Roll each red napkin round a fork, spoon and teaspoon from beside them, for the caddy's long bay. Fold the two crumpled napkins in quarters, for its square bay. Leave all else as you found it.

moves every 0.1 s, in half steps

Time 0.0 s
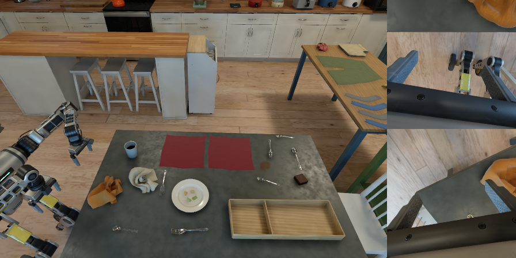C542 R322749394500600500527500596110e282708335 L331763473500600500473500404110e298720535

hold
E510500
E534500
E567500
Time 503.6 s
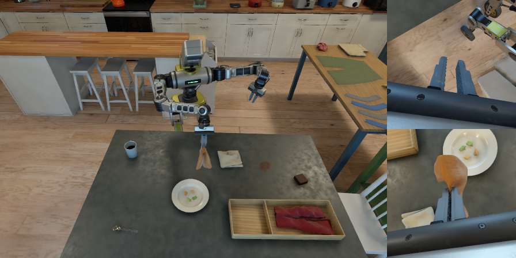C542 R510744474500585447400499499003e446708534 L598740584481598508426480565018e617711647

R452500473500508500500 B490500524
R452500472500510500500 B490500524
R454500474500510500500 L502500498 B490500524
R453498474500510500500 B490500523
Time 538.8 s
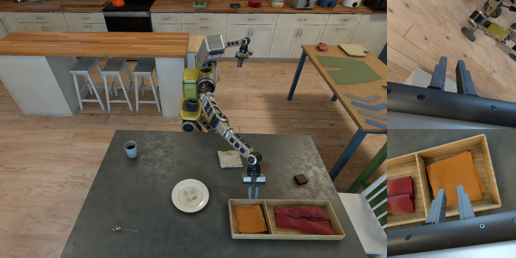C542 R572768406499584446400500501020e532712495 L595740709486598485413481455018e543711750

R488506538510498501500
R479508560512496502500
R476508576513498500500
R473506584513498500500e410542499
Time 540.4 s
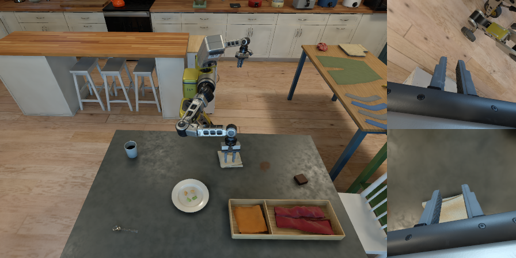C542 R549776476501597475400500495036e480732504 L595740709486598485413481455018e543711750

R473518586512498502500e467514523
R473520584513498500500e467512525
R475522580513498500500e469508524
R480522563512498502500e476496516
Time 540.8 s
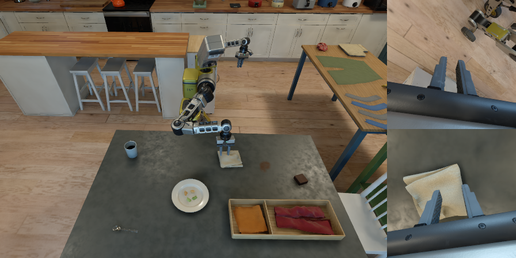C542 R544781494502599483400500493036e473735510 L595740709486598485413481455018e543711750

R486520544510498503500e484482505
R493512523e491484501
R498504508e496494501
hold
hold
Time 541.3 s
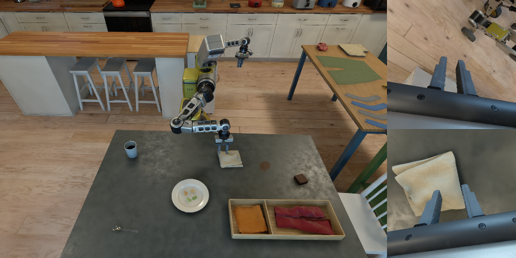C542 R543783498501599486400500492036e470732511 L595740709486598485413481455018e543711750

R500508500506500500500
R499518502513500500500
R499530504515500500500
R496538505515500500500
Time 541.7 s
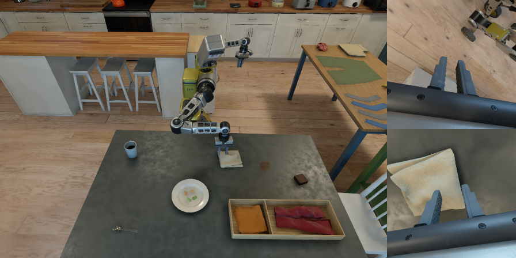C542 R543787499501600493400500493036e471733511 L595740709486598485413481455018e543711750

R496542505512500502500
R498542506508500501500e502510501
R499542504e501512503
R499540504e501508503
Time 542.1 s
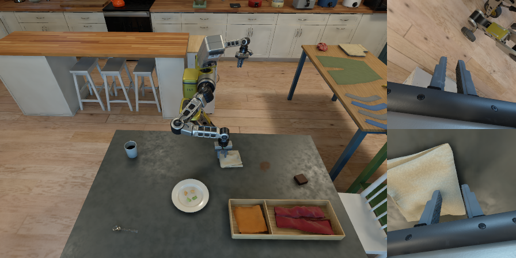C542 R542796500500600500400500492036e471734511 L595740709486598485413481455018e543712750

R499532504
R500522500
R500512500
hold
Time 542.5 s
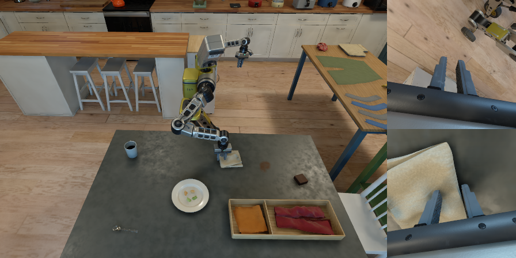C542 R542801500500600500400500492036e471735511 L595740709486598485413481455018e543711750

hold
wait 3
R500502500
hold
hold
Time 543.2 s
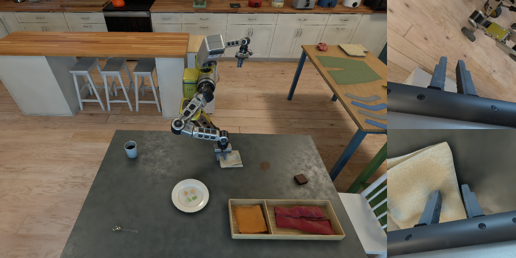C542 R542802500500600500400500493036e471735511 L595740709486598485413481455018e543711750

hold
R500502500
hold
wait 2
R500500500500500500497
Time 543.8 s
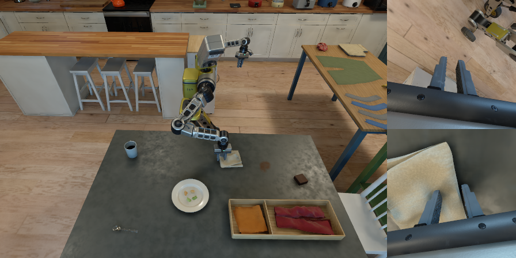C542 R542802500500600500400500492036e471735511 L595740709486598485413481455018e543711750

R503500499500500500496
R504500499500500500497
R506500502
R506502502500500500497
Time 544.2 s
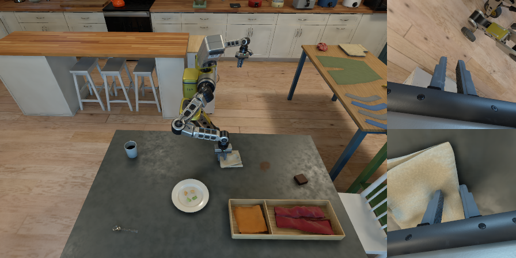C542 R543802500500600500400500492030e472735510 L595740709486598485413481455018e543711750

R504504501
R504504499500500500497
R504506499
R504506501502500501497
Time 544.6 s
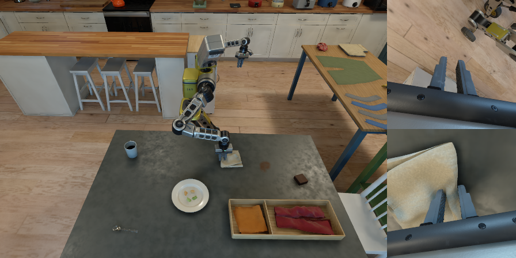C542 R544802500501600500400500492024e473734509 L595740709486598485413481455018e543711750

R504504501
R502504501500500500497
hold
R500504500500500500497
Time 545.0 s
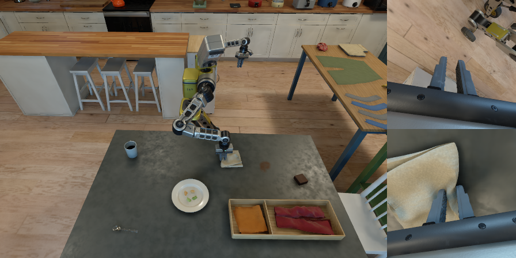C542 R544802501501600500400501492018e473734509 L595740709486598485413481455018e543711750

hold
hold
R498504499
R498504499497502501500
R498504499493502502500
